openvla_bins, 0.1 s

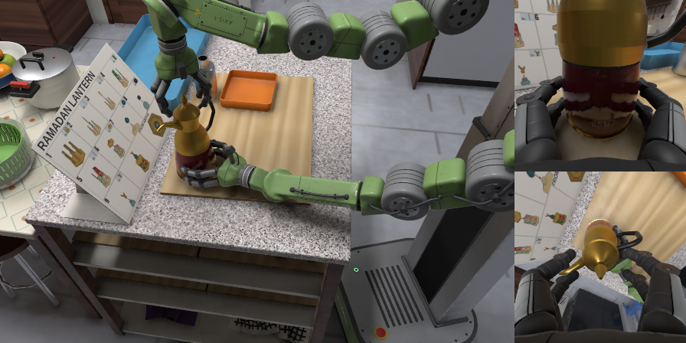R -177 -167 989, 2 66 75, 91 -32 26, 70, tips 19 -43 147, 18 43 146, -18 44 146, -18 -43 146. L -162 -32 1133, -85 -27 44, 50 -66 57, 100, tips 19 58 148, 18 -58 147, -18 -59 147, -18 59 147. Base. Camera 879, -2 -66 -75

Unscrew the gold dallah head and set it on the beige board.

128 128 127 129 155 159 142 128 128 128 128 128 128 128 128 128 128 128 128 128 128 128 128 128 128 172 128 128 128 128 128 128 128 128 128 128 128 128 128 128 128
